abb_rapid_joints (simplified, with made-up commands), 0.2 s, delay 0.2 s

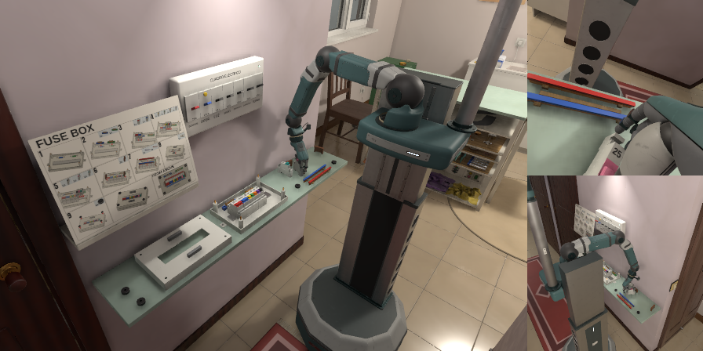R joints 101 79 79 41 -162, -55 -443 52, -24 -24 -94, 43 84 -32, 54, tips 15 0 124, 15 94 126, 6 44 74. Torso joints 888. Base. Camera 1144 347 936, -63 -54 -56, -66 75 3
MoveAbsJ [101.4,79.2,78.9,40.9,-161.6], v10, fine, tool0;
g_MoveTo 54.3;
Set_thumb [14.9,-0.4,124.5];
Set_index [14.7,94.0,125.7];
Set_middle [6.3,43.8,74.3];
Set_torso [887.7];
Set_base [0.0,0.0,0.0];

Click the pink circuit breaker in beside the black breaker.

MoveAbsJ [100.7,79.3,79.0,40.7,-160.9], v30, fine, tool0;
Set_index [14.7,94.2,125.7];
Set_middle [6.3,43.8,74.4];
